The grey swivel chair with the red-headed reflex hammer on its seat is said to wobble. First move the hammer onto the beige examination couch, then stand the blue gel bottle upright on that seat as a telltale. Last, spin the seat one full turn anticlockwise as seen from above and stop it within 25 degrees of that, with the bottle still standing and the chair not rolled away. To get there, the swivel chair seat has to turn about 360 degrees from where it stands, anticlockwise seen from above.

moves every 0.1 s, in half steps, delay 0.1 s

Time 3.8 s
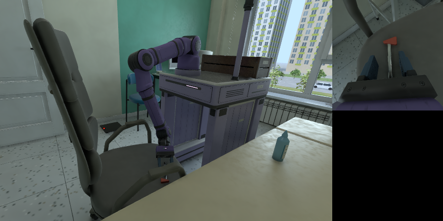C519 R507643430510563423401500488052e470512474

R501522496
R500512502
R503512504
R503512504
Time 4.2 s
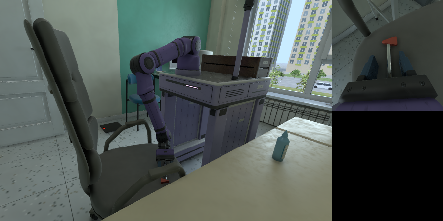C519 R507646429509562422401498488052e472516474

hold
hold
R503506504501500496460
R503502504501500496460
R502500502501500496460
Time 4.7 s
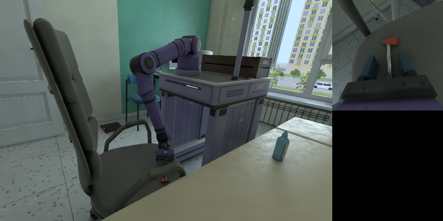C519 R508646429508562422401498488046e472516474

R500500502502500498476
R500500500
R500498500
R500490500
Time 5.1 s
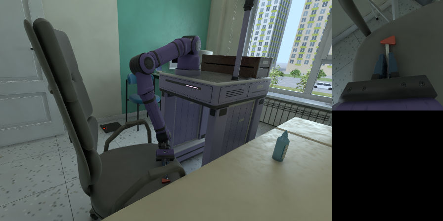C519 R508646429509563423401499488009e472516474

R500478502
R500460502
R500450502
R500456500
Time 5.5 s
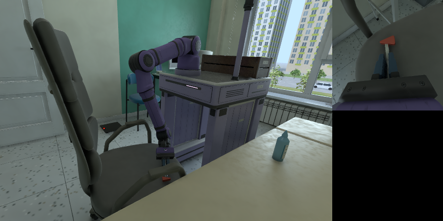C519 R508642430509563423401500488009e471512473

R502468500
R502484500
hold
hold
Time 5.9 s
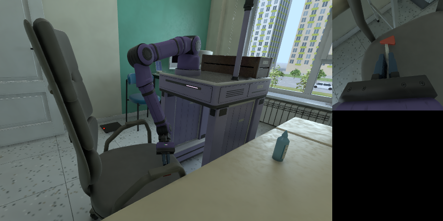C519 R508635429509563423401500488009e470505473

R505484505500494500500
R512468512500488500500
R525450526500480500500
R539436536500472500500
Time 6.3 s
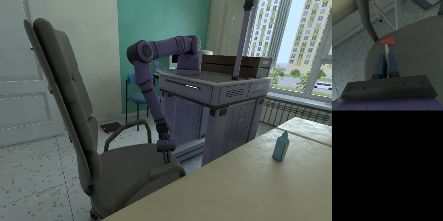C519 R510631431514563424402500482009e469502472

R558430543500466500500
R574434542500464500500
R585440536500466500500e521452482
R592448527500468500500
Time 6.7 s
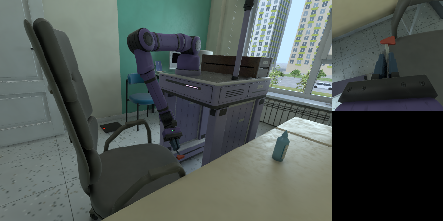C519 R523616440532563430409499458009e470489470

R600454516500468498500
R604460505500468498500
R605466494500470500500
R605470484500474500500
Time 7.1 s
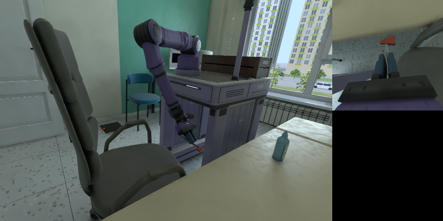C519 R545607442549563439422500437009e480481463

R605476476500476500500
R601484471500476500500e564490471
R599486463500478500500e560494474
R599488459500480500500
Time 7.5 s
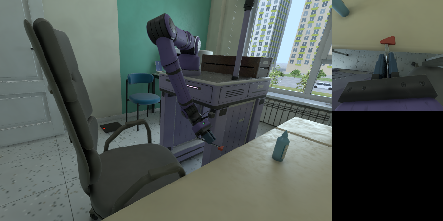C519 R568603436559563450435500424009e495476455

R594492456500484500500
R591496452500486500500
R589498448500488500500
R588502443498490500500e552522485
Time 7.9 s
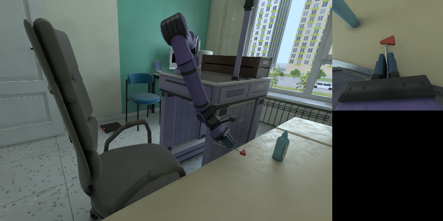C519 R588602425565563458445500416009e510476450

R583506441498494498500
R579512442500496498500
R570518446
R555524454
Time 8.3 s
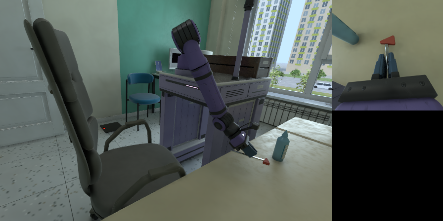C519 R607604411567563461450500414009e522482447

R537532469498502500500
R520536484e518544499
R507532495500502500500e504538501
R502526500e500530502
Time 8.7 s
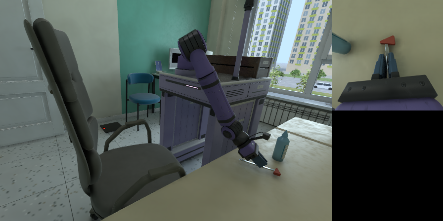C519 R614612405567563460449500414009e530492446

R500518502e500520502
R498508502
R498506502
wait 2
R498502502500500502540
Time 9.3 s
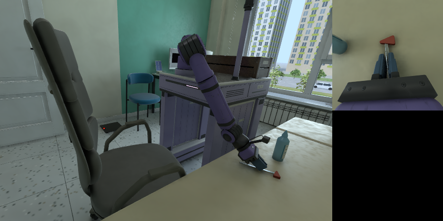C519 R614615405567563460448500414009e530496446

R498498502500500502540
R500490502500500500540
R503476506500498498540
R511454514497494496535
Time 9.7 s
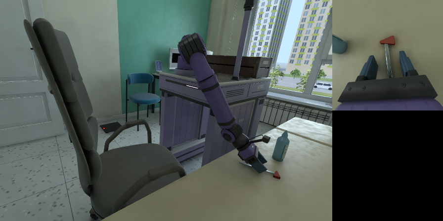C519 R614614405567563460448500414066e530495446

R518432525497488496500
R532422543497480494500e474454502
R542420558497474492500
R548420569499472494500
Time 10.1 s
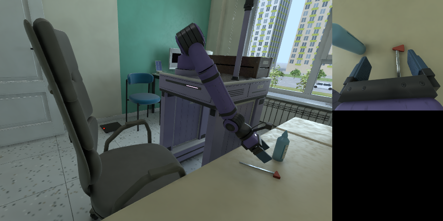C519 R619599412573559466458500409090e527486446

R549422571499472496500
R548428567499474496500e489466504
R545442559500476498500e492478503
R536464545500482500500e498492500
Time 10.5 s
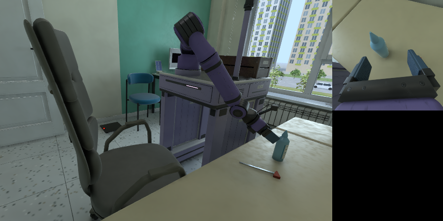C519 R629583426580557481477500403090e525476447

R527482528500488500500e502502500
R515494514
hold
R500498502
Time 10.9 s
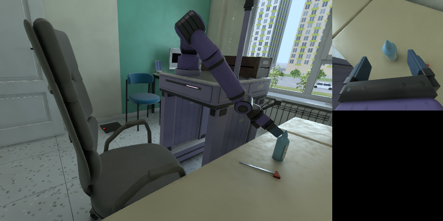C519 R634580431581557487485500401090e526474447

hold
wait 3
R501498504
hold
hold
